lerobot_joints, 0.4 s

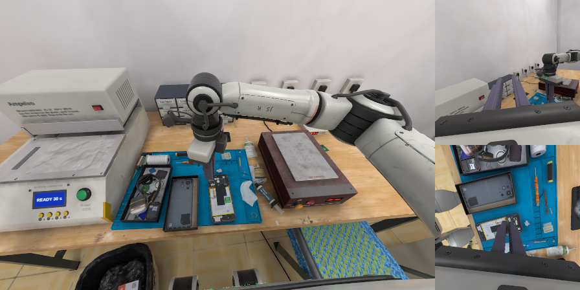R joints 86 14 -82 99 -93 97 16, 404 -5 93, 0 0 -100, 93 -37 0, 9. L joints 57 129 -70 126 30 47 -114, 377 345 355, 73 -68 1, -68 -73 0, 24. Torso joints 257. Base. Head -5 46. Camera 150 -7 478, 70 -6 -72, -9 -100 0
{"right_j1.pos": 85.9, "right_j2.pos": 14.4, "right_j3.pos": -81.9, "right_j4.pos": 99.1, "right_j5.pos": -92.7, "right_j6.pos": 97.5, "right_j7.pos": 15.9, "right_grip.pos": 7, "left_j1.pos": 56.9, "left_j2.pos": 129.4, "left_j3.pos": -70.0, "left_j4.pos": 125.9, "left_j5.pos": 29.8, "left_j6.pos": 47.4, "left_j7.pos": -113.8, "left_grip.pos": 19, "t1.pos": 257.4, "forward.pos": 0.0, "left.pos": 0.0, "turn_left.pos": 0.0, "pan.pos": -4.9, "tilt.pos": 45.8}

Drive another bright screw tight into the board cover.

{"right_j1.pos": 85.0, "right_j2.pos": 14.4, "right_j3.pos": -81.2, "right_j4.pos": 99.5, "right_j5.pos": -93.6, "right_j6.pos": 98.1, "right_j7.pos": 71.2, "right_grip.pos": 0, "left_j1.pos": 56.9, "left_j2.pos": 129.4, "left_j3.pos": -69.9, "left_j4.pos": 125.9, "left_j5.pos": 29.8, "left_j6.pos": 47.4, "left_j7.pos": -113.8, "left_grip.pos": 19, "t1.pos": 257.3, "forward.pos": 0.0, "left.pos": 0.0, "turn_left.pos": 0.0, "pan.pos": -4.9, "tilt.pos": 45.7}
